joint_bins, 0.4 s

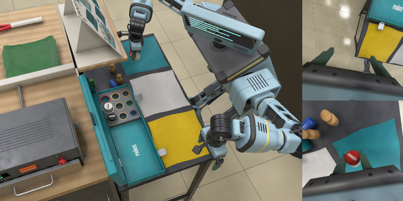R joints 147 57 -106 120 96 -85 -110, 476 -268 77, 13 -2 -99, -16 -99 0, 39. L joints 26 114 29 106 119 -101 27, 406 439 229, 0 0 -100, 0 -100 0, 110. Torso joints 304. Base. Camera 819 783 1278, -23 -51 -83, -94 35 5

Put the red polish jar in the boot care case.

134 118 125 150 83 145 155 77 128 128 128 128 128 128 128 255 129 128 128 128
